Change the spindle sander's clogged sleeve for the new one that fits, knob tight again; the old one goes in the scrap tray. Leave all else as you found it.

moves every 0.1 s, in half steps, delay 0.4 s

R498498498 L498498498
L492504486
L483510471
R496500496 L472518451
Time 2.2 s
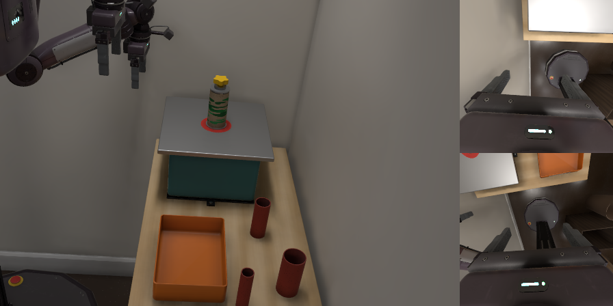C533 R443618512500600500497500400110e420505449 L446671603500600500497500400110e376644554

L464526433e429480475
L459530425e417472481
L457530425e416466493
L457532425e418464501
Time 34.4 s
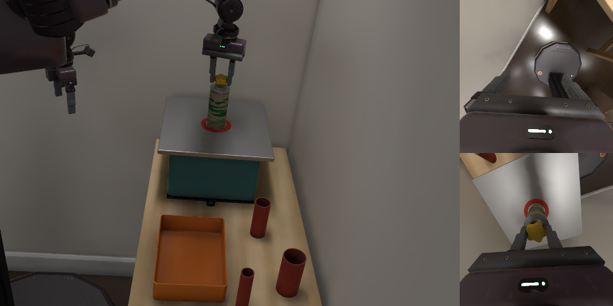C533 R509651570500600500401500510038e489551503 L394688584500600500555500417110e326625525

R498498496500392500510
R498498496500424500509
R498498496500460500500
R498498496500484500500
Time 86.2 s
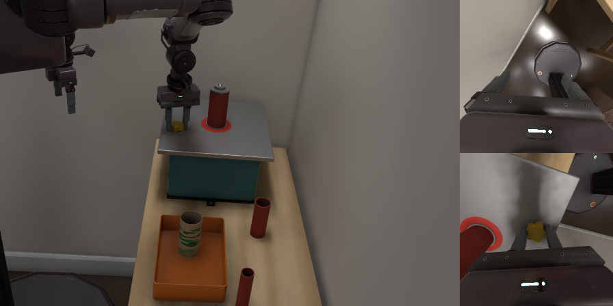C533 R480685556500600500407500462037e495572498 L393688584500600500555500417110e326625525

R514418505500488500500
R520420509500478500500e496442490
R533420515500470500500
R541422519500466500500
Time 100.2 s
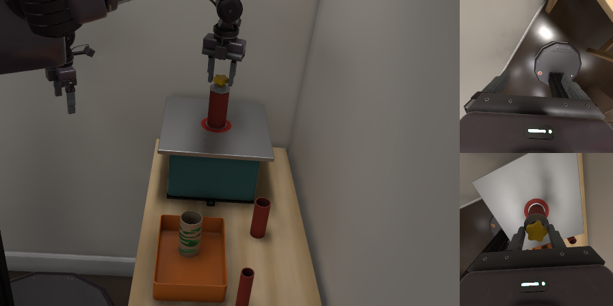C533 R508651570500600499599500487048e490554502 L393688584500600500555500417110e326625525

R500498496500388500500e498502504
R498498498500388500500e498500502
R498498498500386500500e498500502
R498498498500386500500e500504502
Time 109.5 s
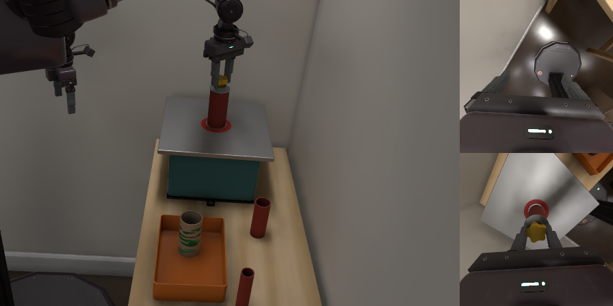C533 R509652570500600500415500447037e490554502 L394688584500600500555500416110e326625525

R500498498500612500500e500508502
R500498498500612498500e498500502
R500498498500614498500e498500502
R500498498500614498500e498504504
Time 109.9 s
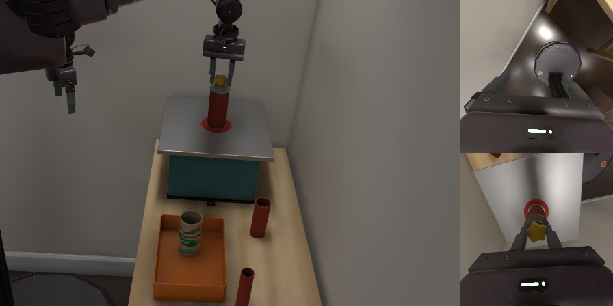C533 R509652570500600500402500520037e492559501 L394688584500600500555500416110e326625525

R500498496500614500500e498502504
R500498496500614500500e496496506
R500498496500614500500e498502504
R500498496500614500500e498504504
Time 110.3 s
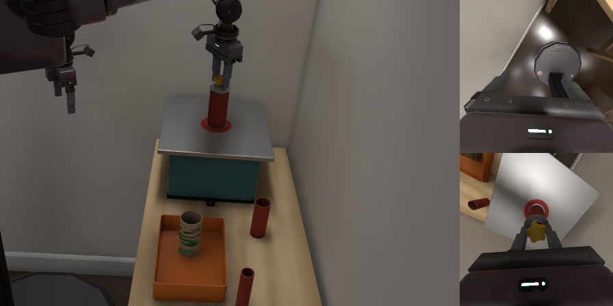C533 R508652570500600500461500592037e492560501 L393688584500600500555500417110e326625525

R500498496500614500500e496498506
R500498496500614500500e496502508
R500498496498614500500e498504504
R500498496500614500500e498502504
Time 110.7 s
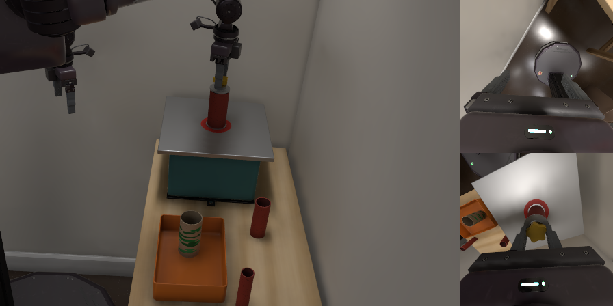C533 R508652570500600500534500594037e493560501 L393688584500600500555500417110e326625525

R498498496500614500500e498504504
R498498496500614500500e498504504
R498498496500614500500e498502504
R498498496500612500500e500508502
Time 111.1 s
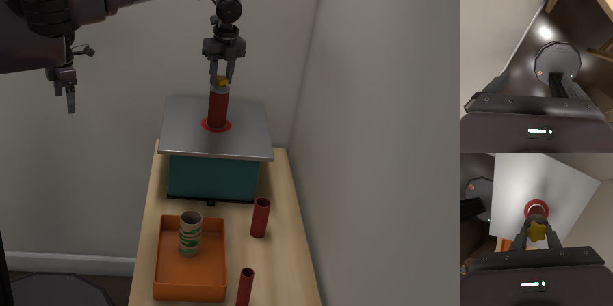C533 R509652570500600500594500534037e493560501 L393688584500600500555500417110e326625525

R498498496500606500510
R498498496500576500500
R498498496500542500500
R498498496500518500500
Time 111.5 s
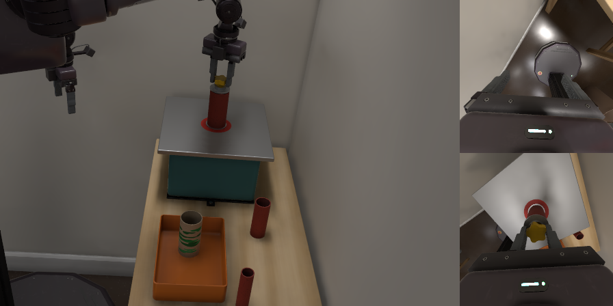C533 R509652570500600500587500451037e493560501 L394688584500600500555500416110e326625525

hold
hold
hold
hold
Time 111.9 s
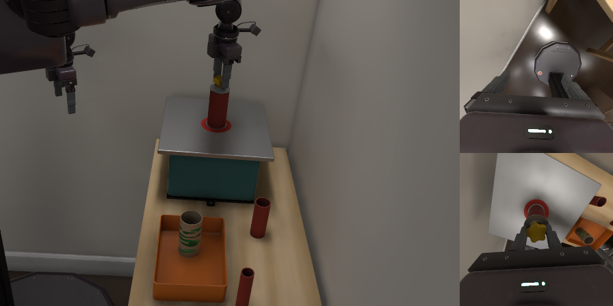C533 R509652570500600500546500411037e493563500 L394688584500600500555500416110e326625525

hold
R498498498500454500500e494484506
R498498498500406500500
R498498498500390500500
R498498498500390500500
R498498496500392500500e490474508
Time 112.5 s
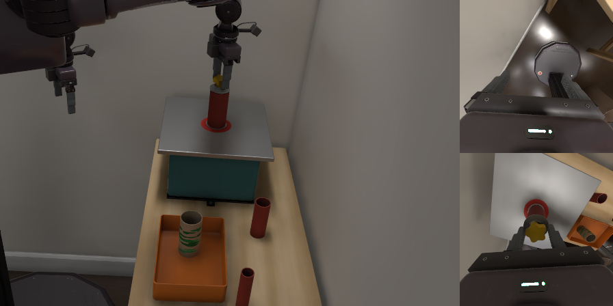C533 R509652570500600500548500412047e493562500 L394688584500600500555500417110e326625525

R498498496500390500500
R498498498500390500500
R498498498500390500500
R500498498500390500500
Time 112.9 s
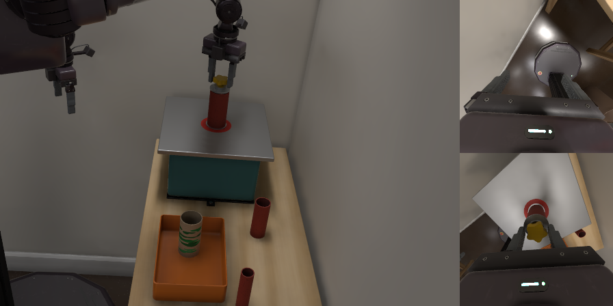C533 R509652570500600500594500466047e492559501 L393688584500600500555500417110e325625525

R500498498500390500500e494496506
R498498498500390500500e500506502
R500500496500392500500e502506500
R500500496500392500500e500504502
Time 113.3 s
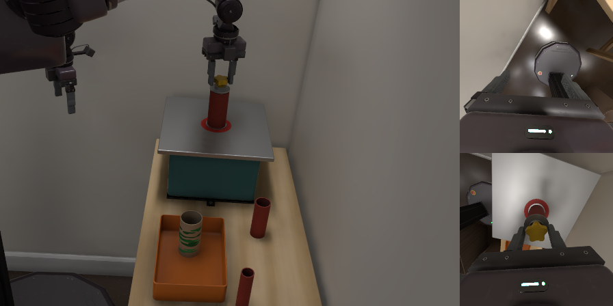C533 R509652570500600500588500547047e490553503 L393688584500600500555500417110e326625525

R498498498500390500500
R498498498500390500500e498500502
R498498498500390500500e502506500
R500500496500390500500e502506500
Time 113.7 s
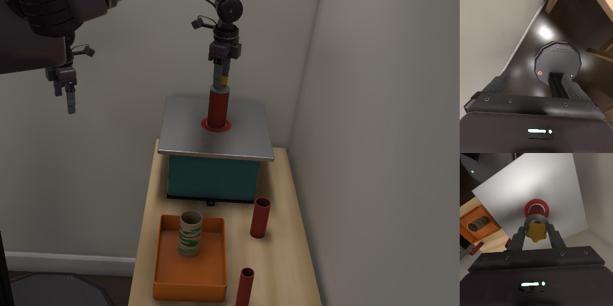C533 R509652570500600499525501597047e489552503 L393688584500600500555500416110e326625525

R500498498500390500500e498500502
R498498498500390500500e498500502
R498498498500390500500e500504502
R498498496500390500500e500502502
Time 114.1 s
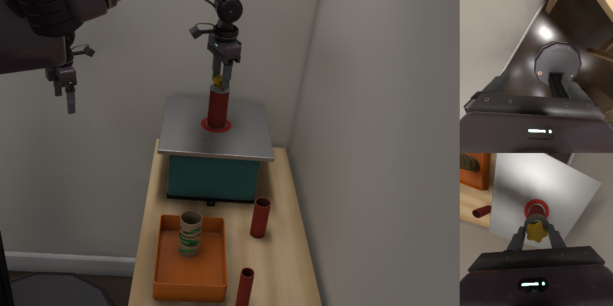C533 R509652570500600499445501583047e489552503 L393688584500600500555500416110e326625525

R498498496500390500500e500504502
R498500498500390500500e498500502
R500500498500390500500e498500504
R500498498500390500500e498502504
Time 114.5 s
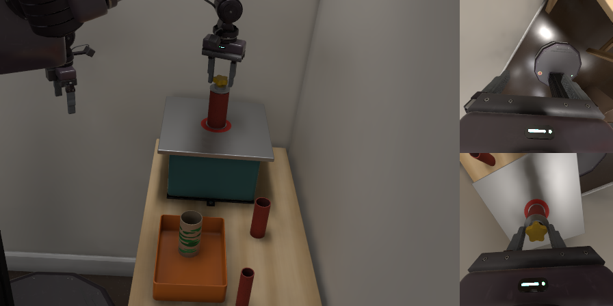C533 R509652570501600500401501515047e489552503 L393688584500600500555500417110e326625525

R498498498500396502482
R498498498500426500500
R498496498500460500500
R498498496500484500500
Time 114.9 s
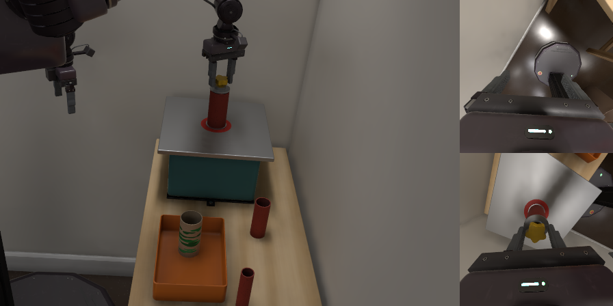C533 R509652570501600500430501429047e489551503 L393688584500600500555500416110e326625525

R500498496500496500500
hold
hold
hold
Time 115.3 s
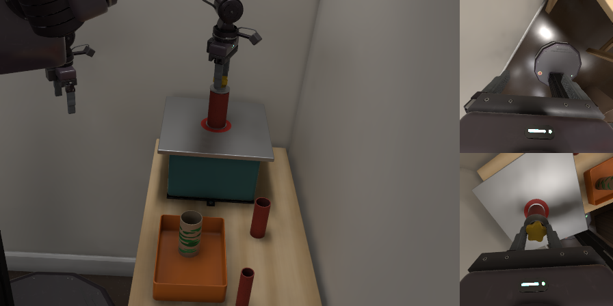C533 R509652570500600500469500405039e488549504 L393688584500600500555500417110e326625525

hold
R500498496500544500500
R500498496500588500500
R500498496500604500500
R500498496500604500500
R498498496500604500500
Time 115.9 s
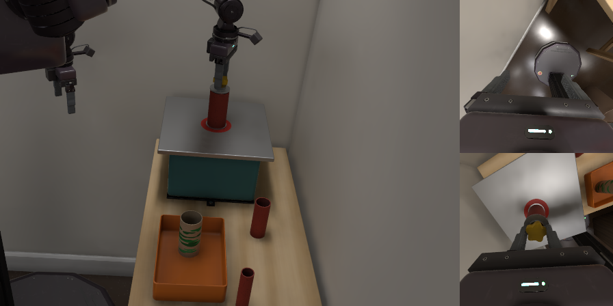C533 R509652570500600500471500404038e488549504 L393688584500600500555500417110e325625525

R498498496500604500500
R498498496500604500500
R498498496500604500500
R498498496500604500500e500514504
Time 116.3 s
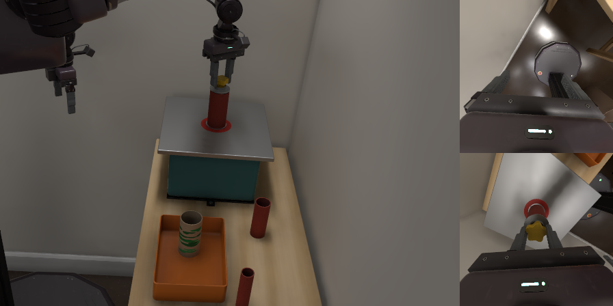C533 R509652570500600500410500456038e491556502 L393688584500600500555500417110e325625525

R498498496500604500500e496498506
R498498496500604500500
R498498496500604500500e498504504
R498498496500604500500e496494504
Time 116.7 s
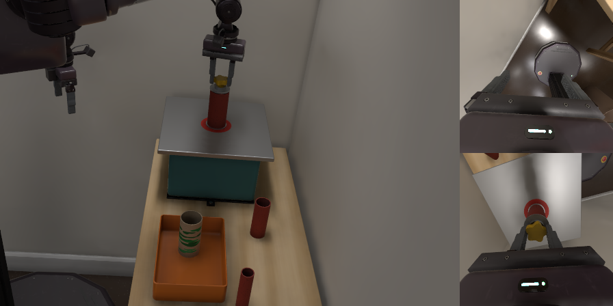C533 R509652570500600500403500524038e493560501 L394688584500600500555500417110e325625525

R498498496500604500500e496500506
R498498496500604500500e498504504
R498498496500604500500e498498502
R498498496500606500500
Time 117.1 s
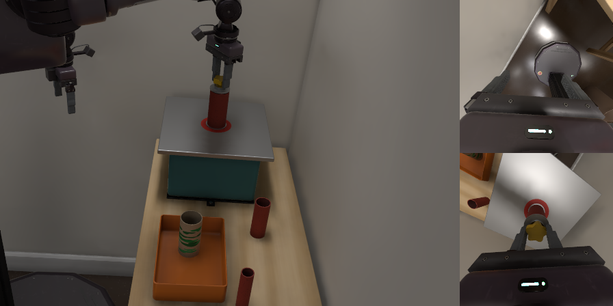C533 R509652570500600500457500591038e492560501 L394688584500600500555500417110e326625525

R498498496500606500500e498502504
R498498496500604500500e496498506
R498498496500604500500e498498502
R498498496500604500500e496498506
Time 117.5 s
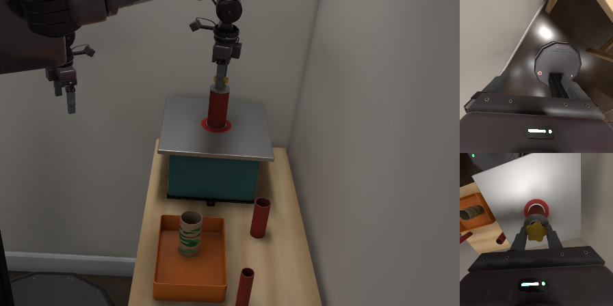C533 R509652570500600500534500594038e493561501 L394688584500600500555500417110e325625525

R498498496500604500500
R498498496500604500500e498508506
R498498496500606500500e496498506
R498498496500606500500e498502504
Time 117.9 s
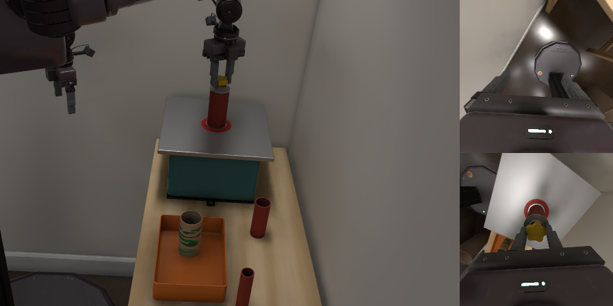C533 R509652570500600500587500550038e493560501 L393688584500600500555500417110e325625525

R498498498500496500500e498504504
Re496500506
hold
hold
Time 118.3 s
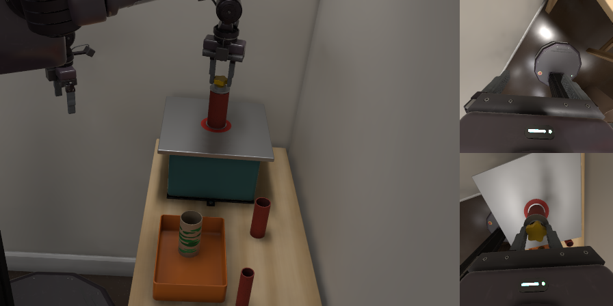C533 R509652570500600500594500465039e493560501 L393688584500600500555500417110e325625525

R498498498500496500490
hold
R498498498500514500500
R498498498500536500500e498498502
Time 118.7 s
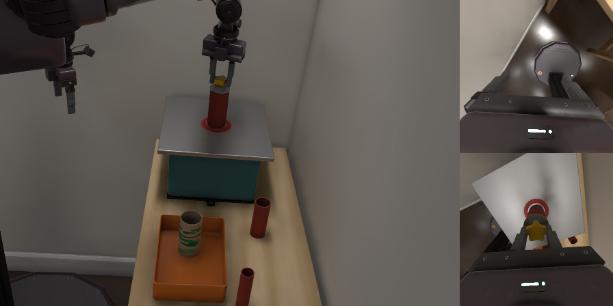C533 R509652570500600500597500475037e492560501 L394688584500600500555500416110e325625526

R498498498500550500500
R498498498500552500500
R500498498502548500500
R500498498502540500500e498500504
R498498498500528500500
